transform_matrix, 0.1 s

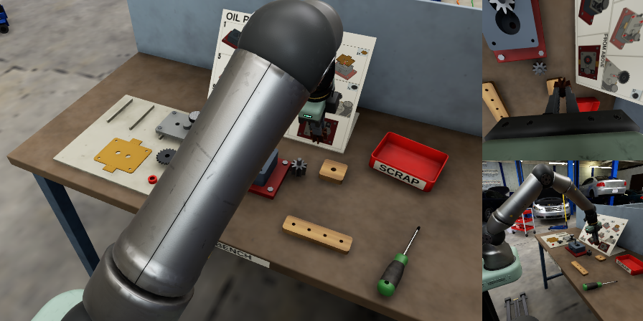R 675 -67 141, 25 -8 -96, 97 1 25, 11. Camera -47 -217 741, 64 31 -70, 43 -90 -1
matrix: 0.009 0.968 0.253 0.675 0.996 0.012 -0.083 -0.067 -0.084 0.252 -0.964 0.141; gripper: 0.011

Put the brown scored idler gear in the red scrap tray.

matrix: 0.020 0.935 0.354 0.703 0.993 0.022 -0.113 -0.115 -0.114 0.354 -0.928 0.140; gripper: 0.000
